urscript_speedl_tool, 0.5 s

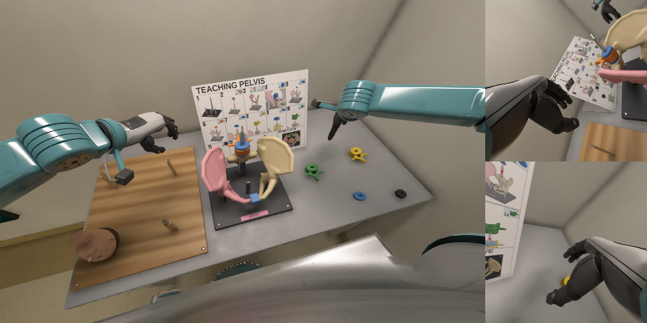R 331 434 445, 7 100 5, 65 -8 76, 79, tips 15 -1 124, 24 94 125, 6 94 125. L -207 357 314, 2 95 32, -50 29 -82, 32, tips 15 -23 125, 23 -70 126, 7 -70 125. Base. Head -15 55. Camera 577, 0 82 57, 100 0 0

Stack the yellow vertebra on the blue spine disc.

speedl(in_tool([-0.144, 0.120, 0.130, -0.08, -0.05, 0.66]), a=5) # right
rq_move(44) # right
set_thumb([0.000, 0.000, 0.000]) # right
set_index([0.000, 0.000, 0.000]) # right
set_middle([0.000, 0.000, 0.000]) # right
speedl(in_tool([0.000, 0.000, 0.000, 0.00, 0.00, 0.00]), a=5) # left
rq_move(171) # left
set_thumb([0.000, 0.000, 0.000]) # left
set_index([0.000, 0.000, 0.000]) # left
set_middle([0.000, 0.000, 0.000]) # left
set_base([0.000, 0.000, 0.000])
set_head([0.00, 0.00])
